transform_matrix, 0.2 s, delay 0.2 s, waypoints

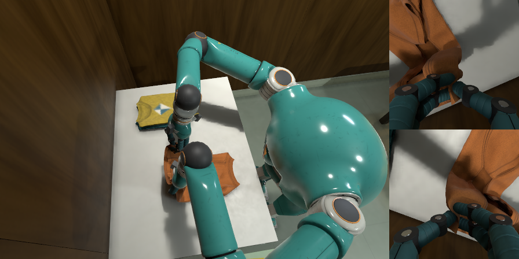R 494 -80 961, 27 9 -96, -52 85 -7, 0, tips 0 -5 142, 12 7 145, -12 8 145. L 495 55 960, 28 -9 -96, 55 83 8, 0, tips 0 6 142, 12 -7 144, -12 -8 144. Base. Camera 451 292 1660, -5 -52 -85, -99 13 -2
right matrix: -0.809 -0.520 0.274 0.494 -0.517 0.852 0.088 -0.080 -0.279 -0.070 -0.958 0.961; gripper: 0.000; thumb: 0.000 -0.005 0.142; index: 0.012 0.007 0.145; middle: -0.012 0.008 0.145
left matrix: -0.786 0.553 0.276 0.495 0.551 0.829 -0.092 0.055 -0.280 0.080 -0.957 0.960; gripper: 0.000; thumb: 0.000 0.006 0.142; index: 0.012 -0.007 0.144; middle: -0.012 -0.008 0.144
base: 0.000 0.000 0.000

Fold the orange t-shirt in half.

right matrix: -0.808 -0.518 0.281 0.492 -0.515 0.852 0.091 -0.080 -0.287 -0.071 -0.955 0.963; thumb: 0.000 0.010 0.134; index: 0.012 -0.006 0.138; middle: -0.012 -0.007 0.138
left matrix: -0.793 0.551 0.260 0.493 0.549 0.831 -0.086 0.055 -0.264 0.075 -0.962 0.961; thumb: 0.000 -0.008 0.134; index: 0.012 0.005 0.138; middle: -0.012 0.004 0.139
